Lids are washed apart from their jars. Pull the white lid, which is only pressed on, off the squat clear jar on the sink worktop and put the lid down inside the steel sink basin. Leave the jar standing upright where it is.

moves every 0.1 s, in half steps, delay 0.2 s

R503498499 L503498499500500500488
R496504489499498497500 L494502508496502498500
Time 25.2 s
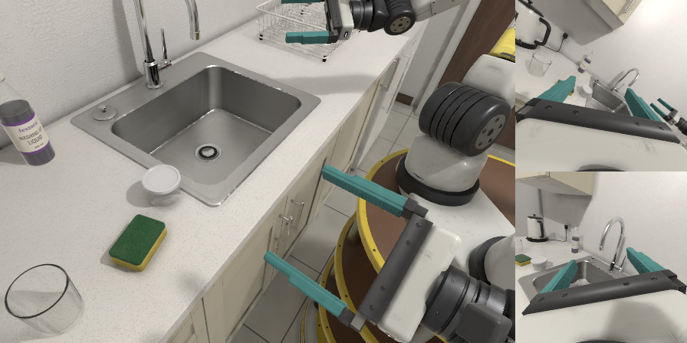C546 R521573450400507494492459591110e662524433 L517576308423507563555458572110e616499283

R484516473497494496500 L482508520489504495500
R470528451494488493500 L465518537483506490500
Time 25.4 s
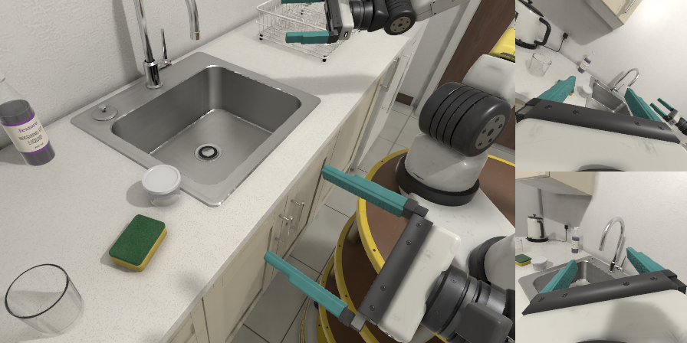C546 R521573449400507494492459591110e662524432 L517576308423508563555458572110e616499283

R461540433492484489500 L451524552476506486500
R454546423491482487500 L442528557470508484500
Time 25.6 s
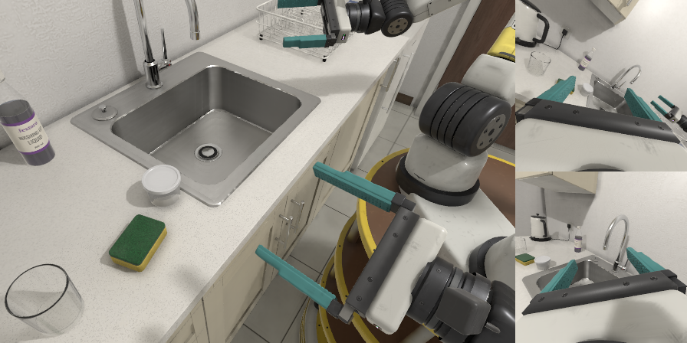C546 R518576445401509491488461591110e660524434 L514577311425513565556460573102e616499284

R451548421492480485500e422492543 L442530557468508483500
R451548421493480486500e418500543 L442530557469508485500
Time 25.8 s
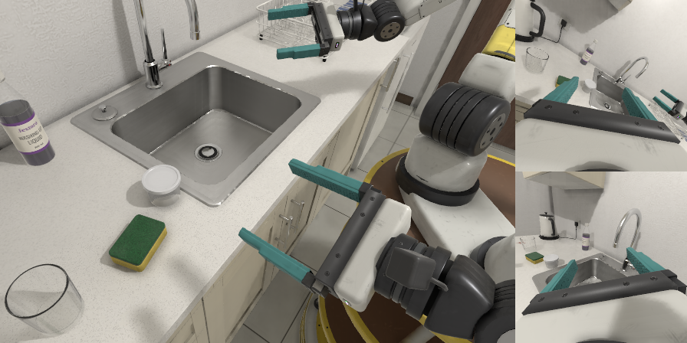C546 R513580437402513484480465592110e654522437 L508581318428523565556464575098e614498285

R453548422493480488500 L442528557469508485500
R454546420491480487500 L442530557470510484500
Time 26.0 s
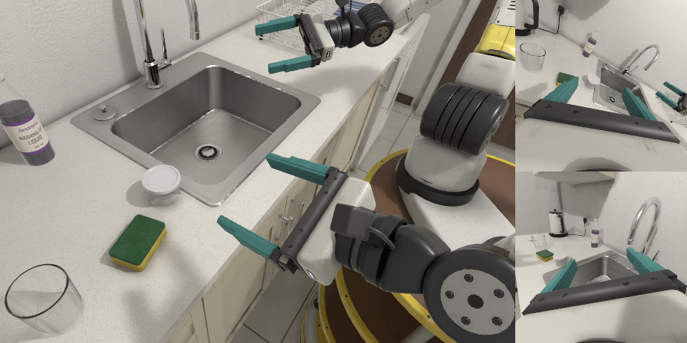C546 R507586429405518476471469591110e645521442 L501584324432535564556470577098e611499286

R454546420492480485500 L445530556470510484500
R454548420492482485500 L444530553470508484500
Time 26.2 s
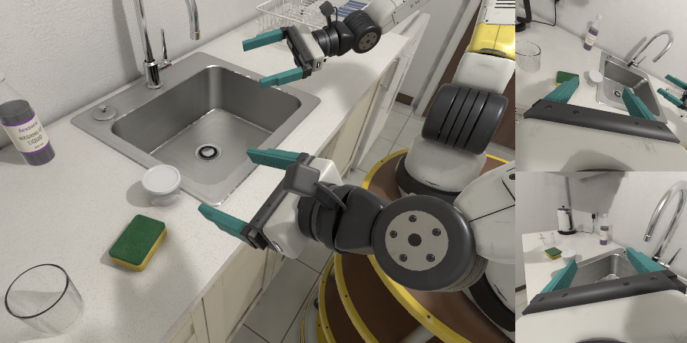C546 R502591420408521468463473589110e636522447 L494587330436546562558475578098e607499287

R453546422492482485500 L443528555470508484500
R454546420493480486500 L444530553469508485500
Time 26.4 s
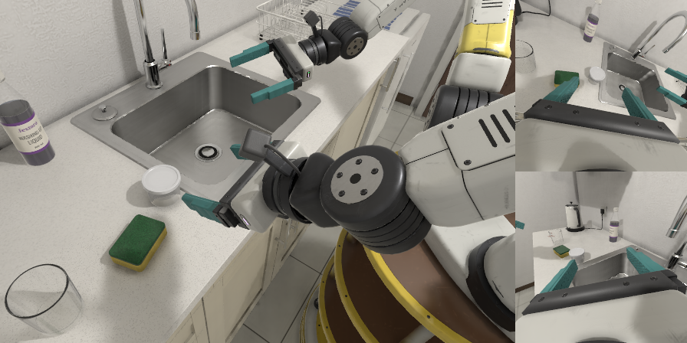C546 R496597412412525461455479587110e626524452 L488591337442557558559480578098e600501287

R455544421493480488500 L447532552469508485500
R455544421491482487500 L447534552470508484500
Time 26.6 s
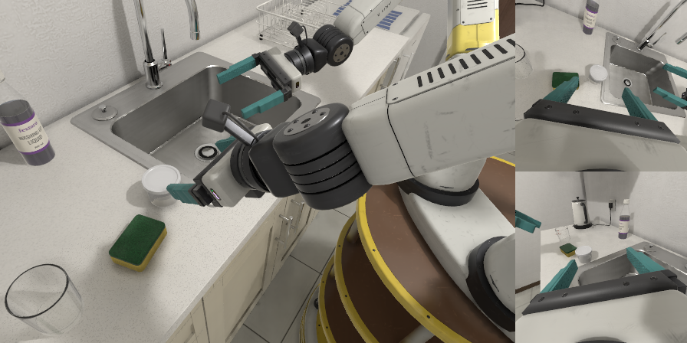C546 R490602403416528454448484584110e615527456 L481594343448567553561486578098e593503291

R454544423492482485500 L447534550468508483500
R458542429493482486500 L452534546471508486500
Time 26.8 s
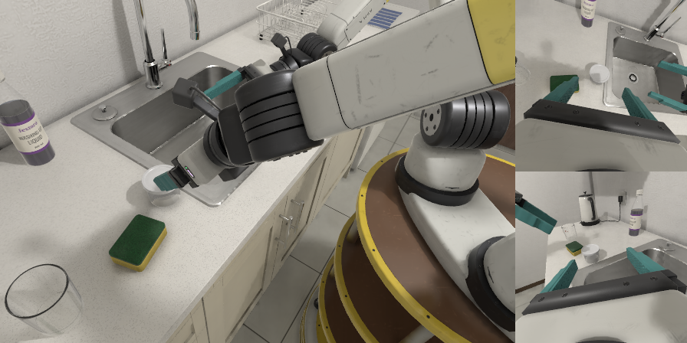C546 R485607394421530446441490580110e605532461 L475598349454575547563491577098e585505298

R465536439494486490500e427578528 L460532538476506489500
R473528454496492494500e438550509 L469528528484504492500
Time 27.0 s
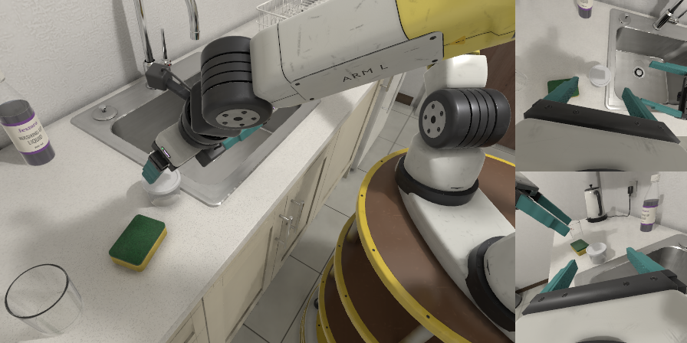C546 R479613386427533440435496576110e594540465 L469602355460583539566496575098e577509308

R480520468e450512489 L477524520
R487510481e466494484 L489516510
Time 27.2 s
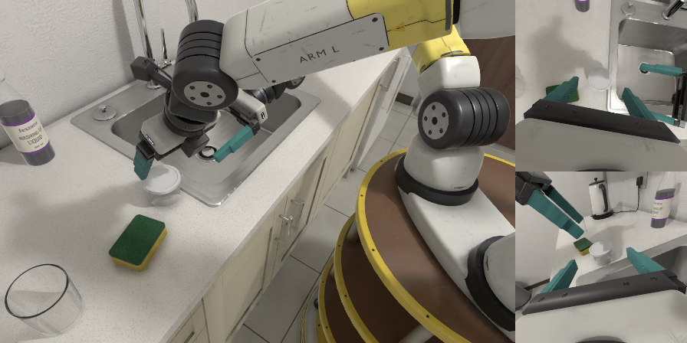C546 R475617380431533436432500573110e586548468 L464606359465588533567499574098e570513316

R497502492502500501500e484496492 L498506504
R503500499e495500497
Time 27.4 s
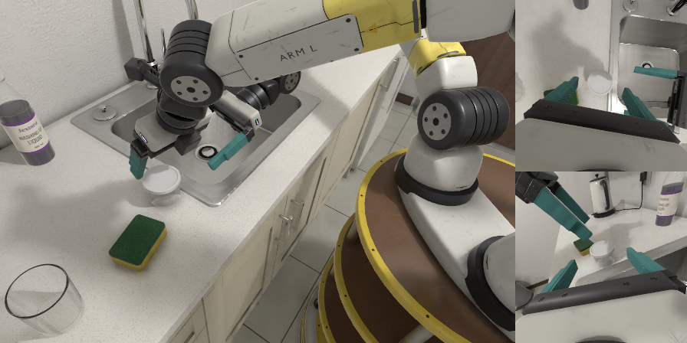C546 R473619377432534435431500573110e581550467 L462609361465588531567500574098e567516320

Re496502500 L503498499500500500500
hold
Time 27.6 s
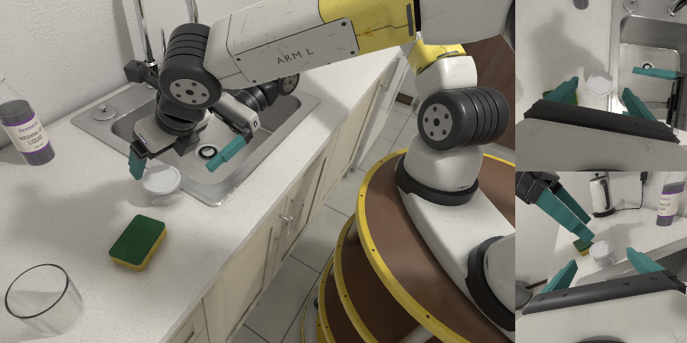C546 R473619377432534435431500573110e579549466 L462609361465588532567500574098e566517321

hold
hold
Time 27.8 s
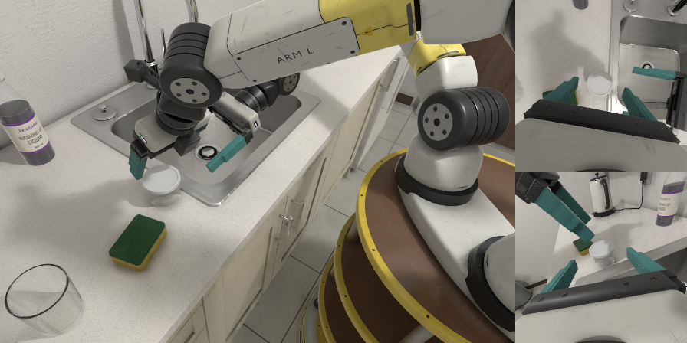C546 R473619377432534435431500573110e579549466 L462609361465588531567500574098e566517321

hold
R506496496 L506496496
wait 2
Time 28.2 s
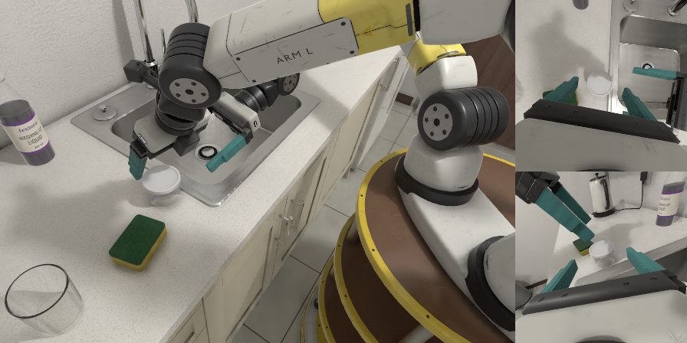C546 R473619377432534435431500573110e579549466 L462609361465588531567500574098e566517321

hold
R491510487 L499512502
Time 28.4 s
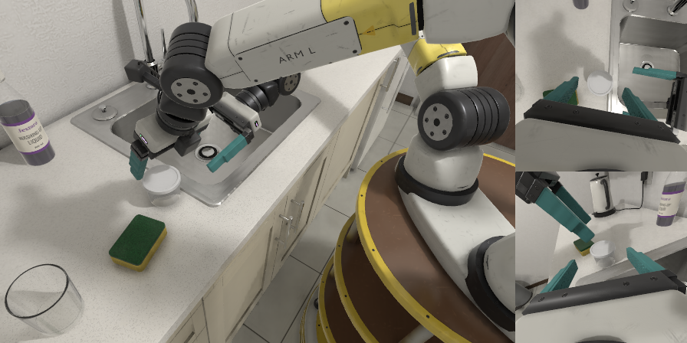C546 R473619377432534435431500573110e579548465 L462609361465588531567500574098e566517321

R476522475 L495528506
R465534466500500500500 L491542509
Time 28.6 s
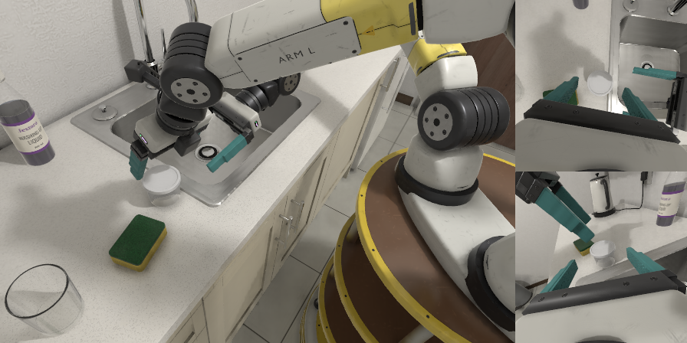C546 R473619377432534435431500573110e579548465 L462609361465588531567500574098e566517321

R461540461 L490550511
R462540460500500500500 L493548510
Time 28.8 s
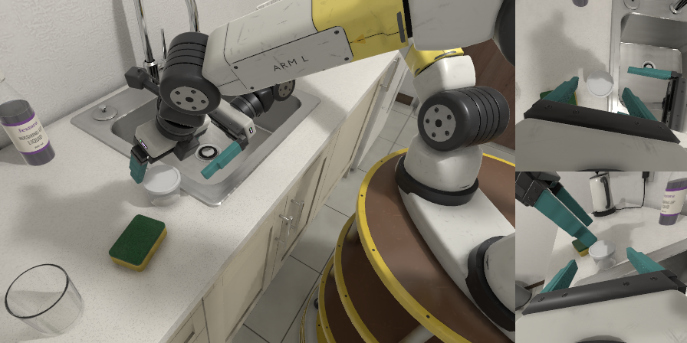C546 R469622373432534435431500572110e574548463 L461613362465588531567500574098e565518321

R466536464 L494544508
R473528472e454530485 L496534505
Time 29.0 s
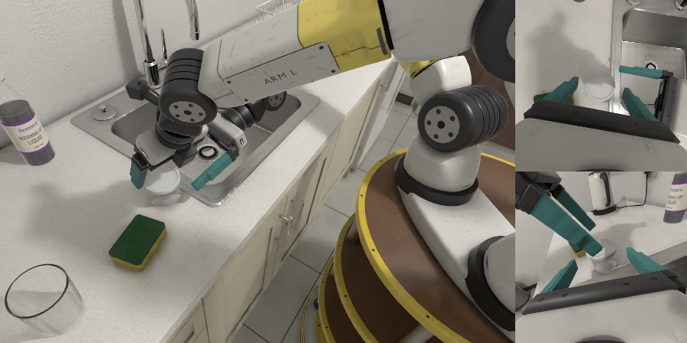C546 R464627369432534435431500572110e566550460 L460619363465588531567500574098e562521322

R481522480e469536494 L496526503
R487514485e478526496 L499516502
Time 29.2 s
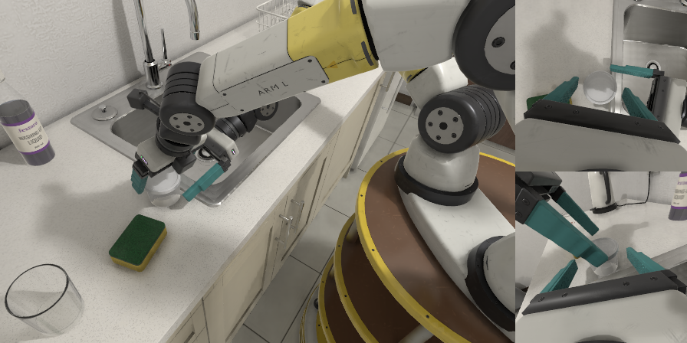C546 R461631365432534435431500572110e559553457 L459624365465588531567500574098e560523323

R493508488 L500510500
R497502492 L501504498
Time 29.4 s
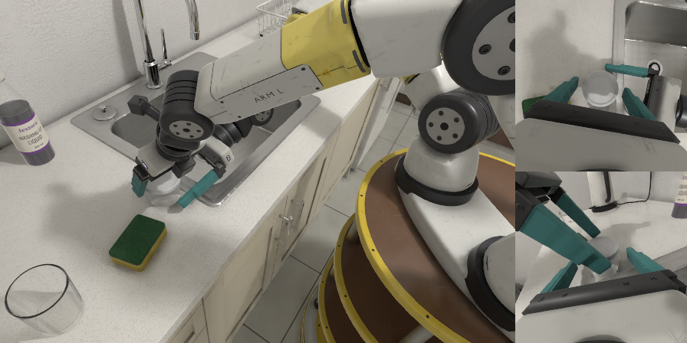C546 R458634363432534435431500572110e556557457 L458626365465588531567500574098e558525324

hold
hold
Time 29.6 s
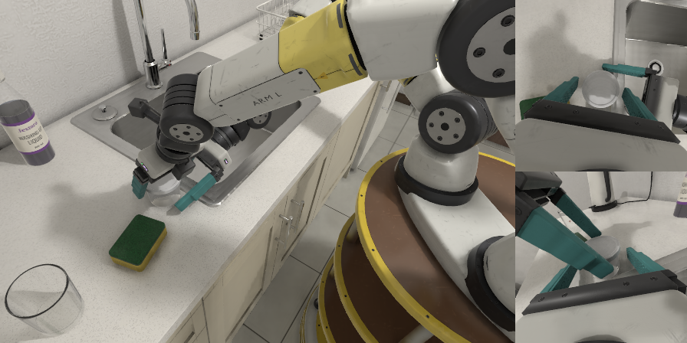C546 R457634362432534435431500572110e555558456 L458628365465588531567500574098e558525324

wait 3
R502498501
hold
hold
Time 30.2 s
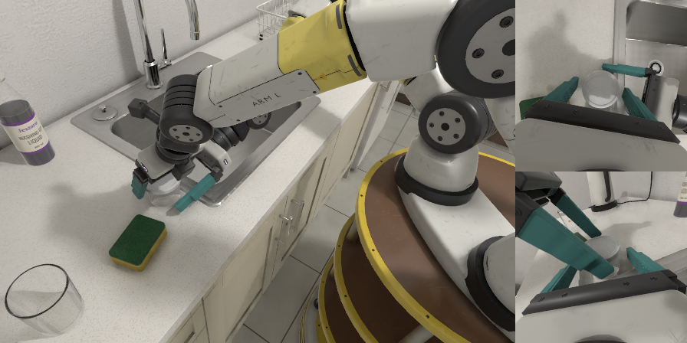C546 R457634362432534435431500572110e554558456 L458628365465588531567500574098e557525324

hold
R503498499500500500460 L503498499500500500460
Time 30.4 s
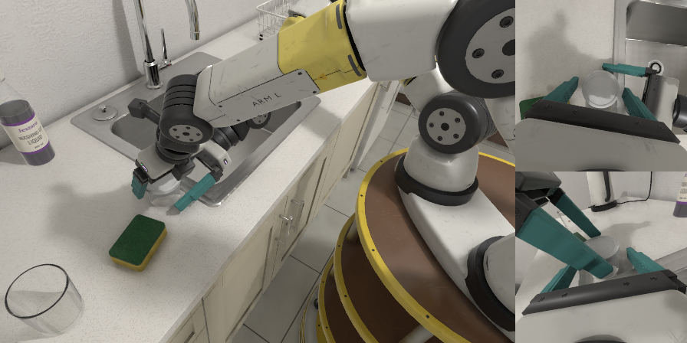C546 R457634363432534435431500572110e554558456 L458628365465588531567500574098e557525324

R503498499500500500460 L503498499500500500460
R503498499500500500460 L503498499500500500460
hold
L503498499500500500460
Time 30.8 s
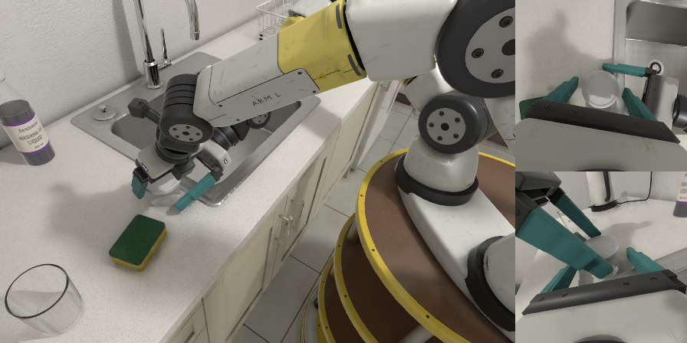C546 R457635363432534435431500572110e554558456 L458628365465588531567500574098e557525324

R504498497500500500460 L503498499500500500490
R504498497500500500460 L503498499502500501490
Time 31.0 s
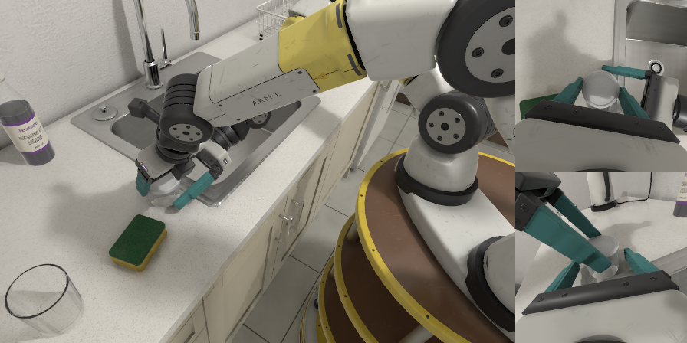C546 R457635363432534435431500572089e555558456 L458628365465588531567500574078e557525324

R504498497500500500490 L503498499502500501490
R504498497500500500490
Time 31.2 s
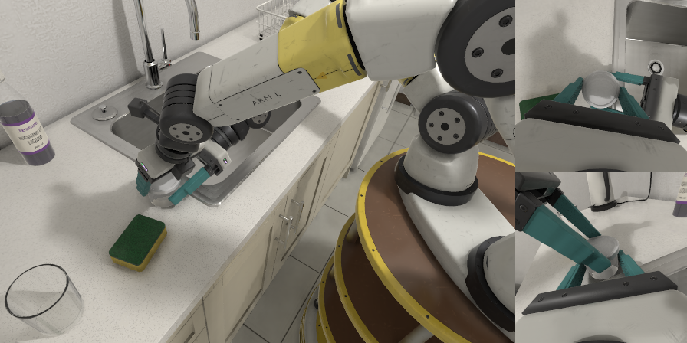C546 R457635363432534435431500572069e555558456 L458628365465588531567500574078e557525324

R504498497500500500490
hold
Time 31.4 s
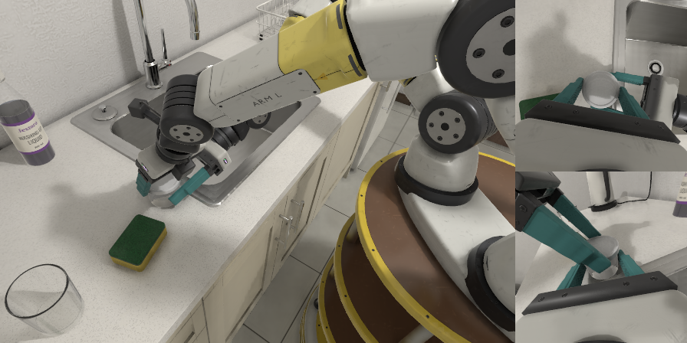C546 R457635363432534435431500572068e555558456 L458628365465588532567500574078e557525324

hold
L503498499500500500500
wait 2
L503494499
L503490499
L502482501
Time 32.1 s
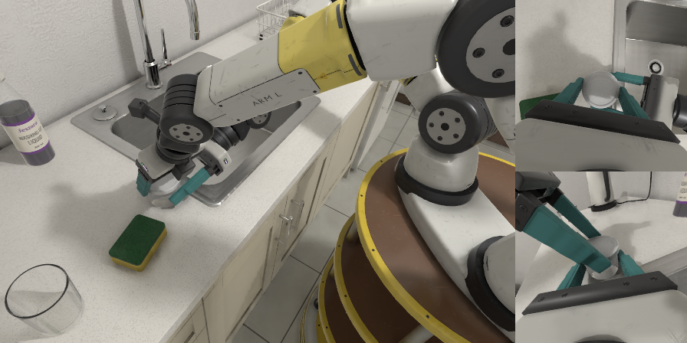C546 R457634363432534435431501572068e555558456 L458628365465588531567500574078e557525324

L502472501
L502462496
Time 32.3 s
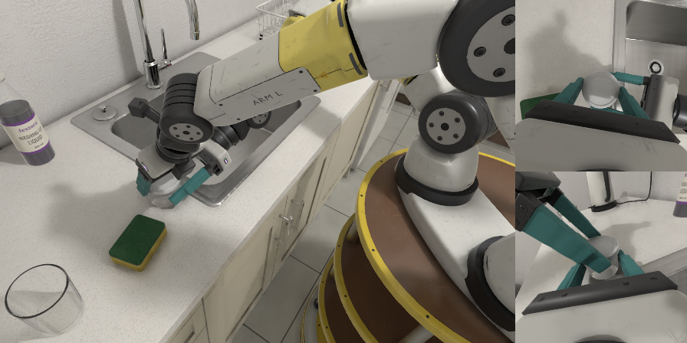C546 R458634363432534435431501572068e555558456 L458627365465588531567500574078e558525324

L502456496
L503456499
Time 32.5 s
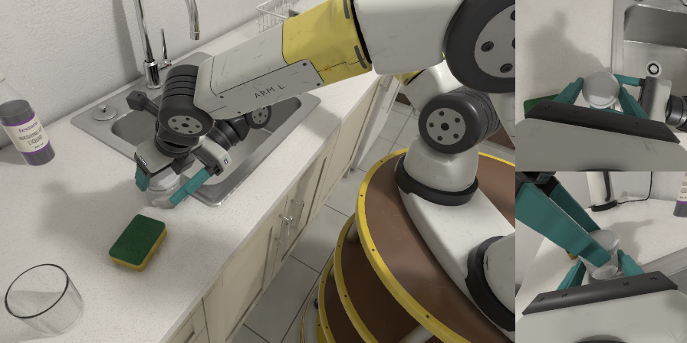C546 R458635363432534435431500572068e554558456 L458623365465588532567500574078e559524324

L503466499
L504482497
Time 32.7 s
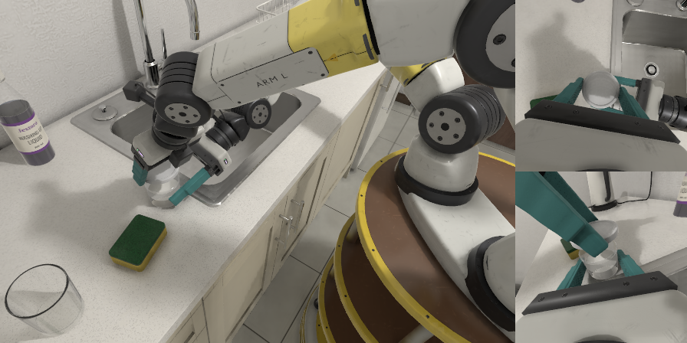C546 R458635363432534435431500572068e554558456 L458618365465588532567500574078e560523324

hold
hold
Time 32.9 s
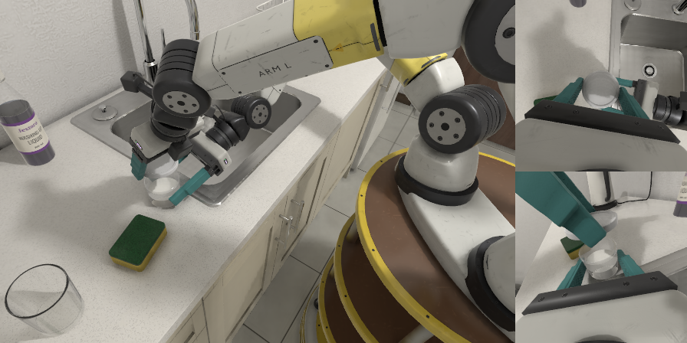C546 R458635363432534435431500572068e554558456 L458615365465588532567500574078e561522324

hold
R501498498500500500540
R501498498500500500540
R503498499500500500540
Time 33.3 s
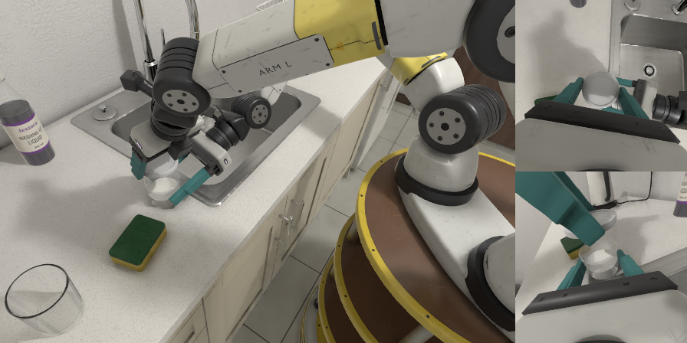C546 R457635363432534435431500572068e554558456 L458615365465588532567500574078e562521324

R503498499500500500533
hold
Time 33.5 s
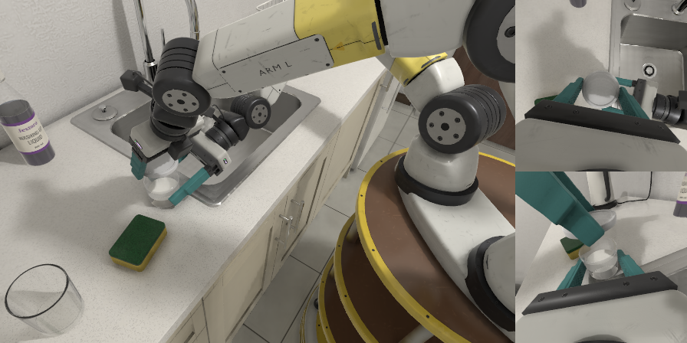C546 R457635363432534435431500572077e554558456 L458615365465588531567500574078e562521324

hold
hold
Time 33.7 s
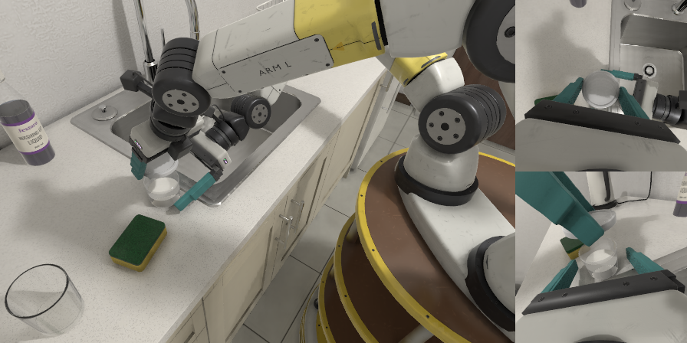C546 R457635363432534435431501572108e555558456 L458615365465588531567500574078e562521324

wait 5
R508496502
R515492510
R526486521
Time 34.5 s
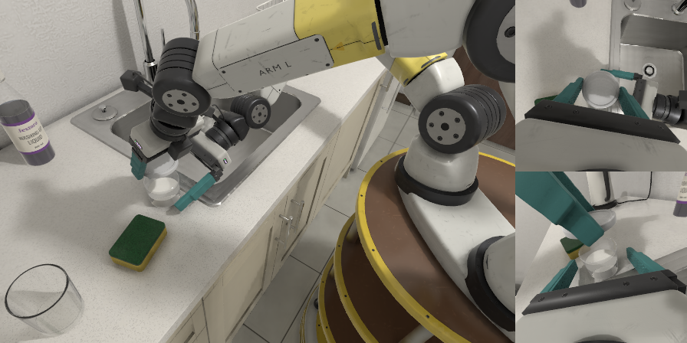C546 R457635363432534435431501572110e554558456 L458615365465588531567500574078e562521324

R536480532
R547474545
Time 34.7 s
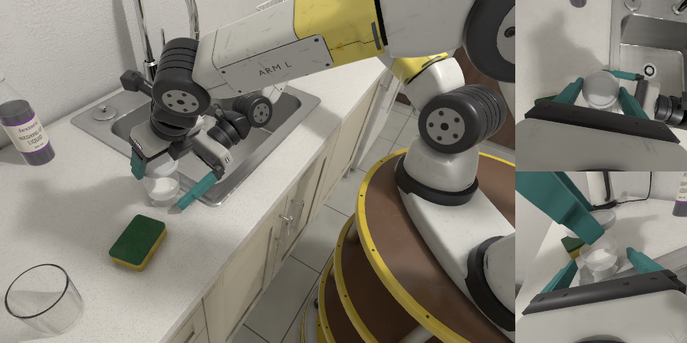C546 R459634364432534435431501572110e556557457 L458615365465588532567500574078e562521324

R560468555
R568466563499500502500 L503498508
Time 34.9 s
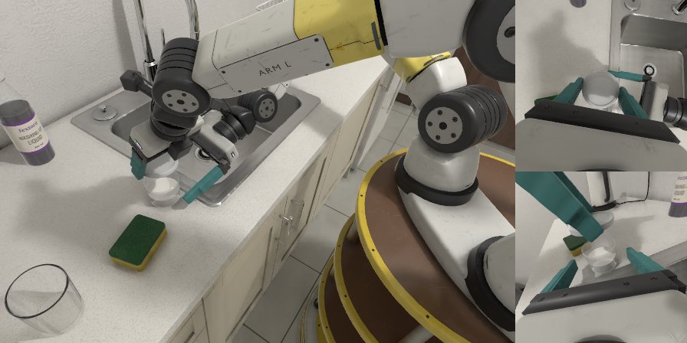C546 R462632368432534435431501573110e561556460 L458615365465588532567500574078e562521324

R569468566 L505498527500502500500
R564468570500504500500e632590571 L508496548498504499500
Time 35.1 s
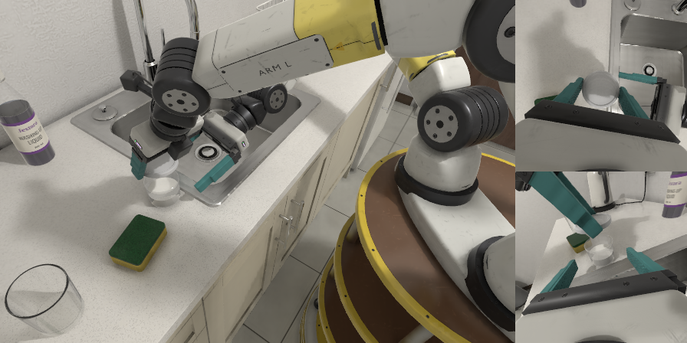C546 R469629374432535435431501573110e571555465 L458615365466588531567500574078e561521324

R560468575500508500500e637604561 L511492565496504498500
R560468575499510502500e634608544 L513496570496504498500
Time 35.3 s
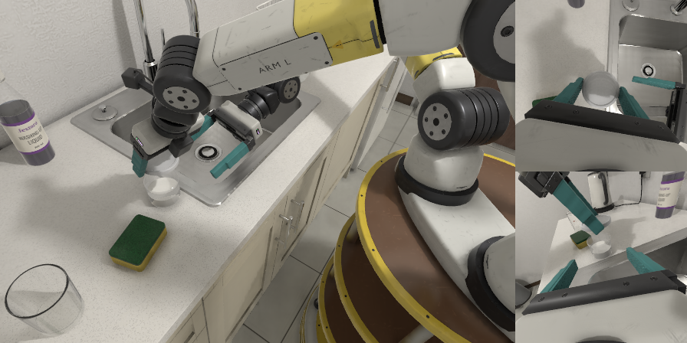C546 R476625381432534435431500573110e584559472 L458615368466588532568500573078e561522325

R559470577499512502500e628598525 L516508569499504497500
R555472579500512500500e617568509 L518522566499504497500
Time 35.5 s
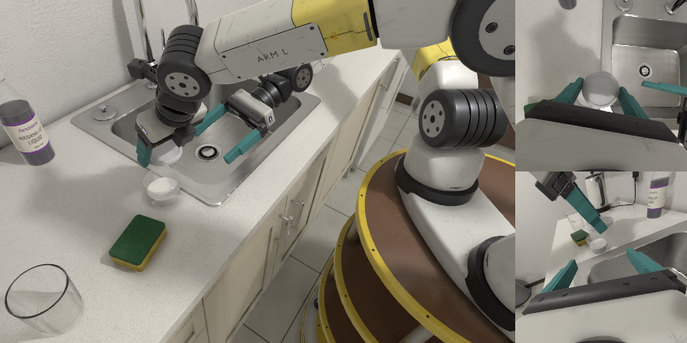C546 R483622390430535438434500575110e599569479 L459615375467589531569500572078e561523330

R553474580500510500500e606538495 L517534561498502499500
R550476581499510502500e599522487 L516546554496502498500
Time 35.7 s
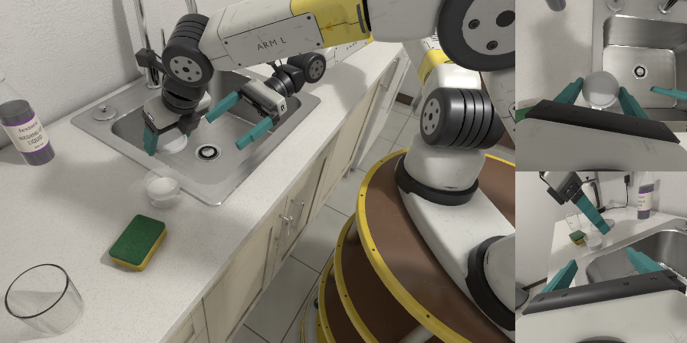C546 R489619399426534441438500578110e614579481 L461615383469590531570500571078e561525335

R548478585499512502500e593516482 L517554548497504496500
R546480586500512500500e585514478 L517558543499504497500
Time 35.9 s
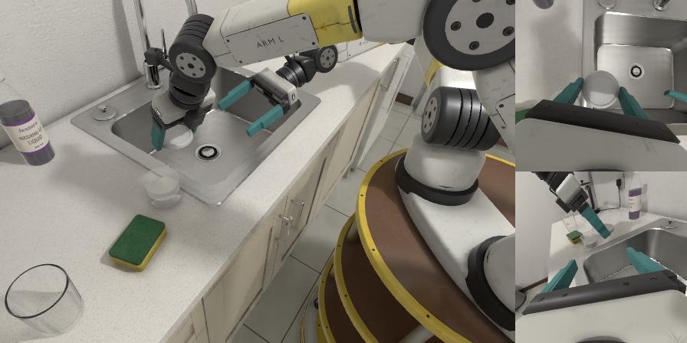C546 R495616408424534445441500581110e627582481 L462619390470590530571500571078e561527339

R545480588500510500500e575518478 L515560538498504499500
R540482583500510500500 L517562535498504499500
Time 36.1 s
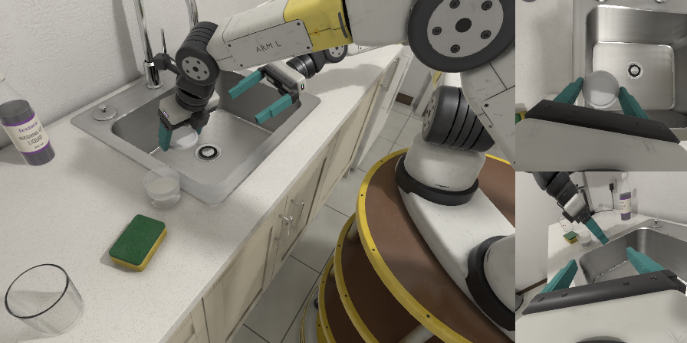C546 R500614417421534448445500583110e638584478 L464625396471591529572500570078e559531343

R534484574500510500500e549512481 L516566532497504496500
R525488558500508500500e534500485 L515566529497504496500
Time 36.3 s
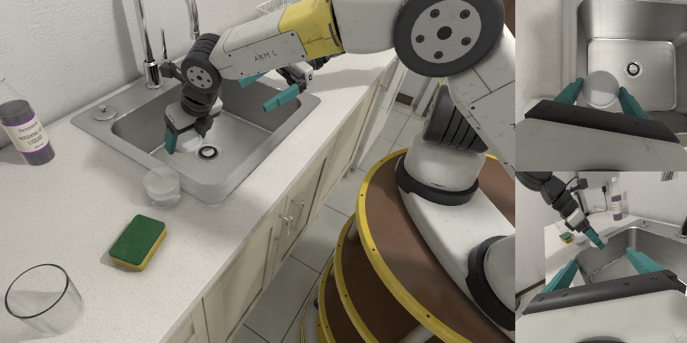C546 R505612427419534452448500586110e647585476 L466632400472592529573500569078e558534347

R518492542500506500500e522500491 L513566528498504499500
R512494526e512504494 L514568527498504499500
